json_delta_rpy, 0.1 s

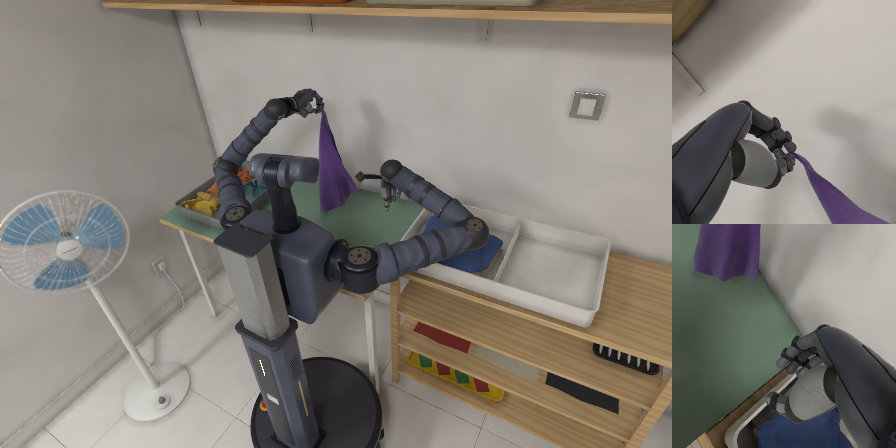R 480 -89 1003, 0 0 -100, 87 49 0, 32, tips 15 24 124, 21 70 125, 4 70 125, -12 71 121, -28 72 109. L 604 258 1261, 67 -4 -74, -74 5 -67, 0, tips 15 -42 122, 23 -56 125, 6 -50 123, -10 -43 56, -22 -42 51. Base. Camera -640 -687 1880, 64 48 -60, 54 -84 -9

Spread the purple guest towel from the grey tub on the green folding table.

{}
